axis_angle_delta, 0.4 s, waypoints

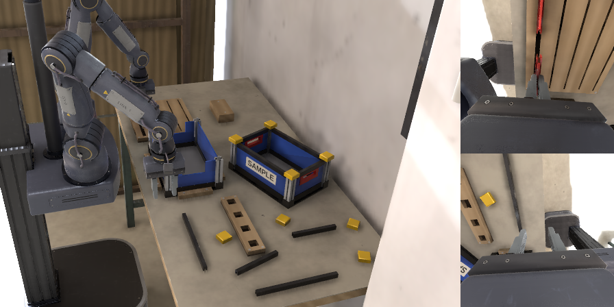R 261 -423 146, 0 1 -100, -100 0 0, 45. L 309 216 80, 1 0 -100, 100 -2 1, 3. Base. Camera 6 -1636 1086, 29 79 -54, 95 -32 4

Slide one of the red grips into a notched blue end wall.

right position: -0.1 0.0 0.0; rotation: -0.27 -0.96 -0.02 0.1
left position: 1.0 -5.1 8.3; rotation: 0.08 -0.03 -1.00 10.5; gripper: 0.0
base: 0.0 0.0 0.0
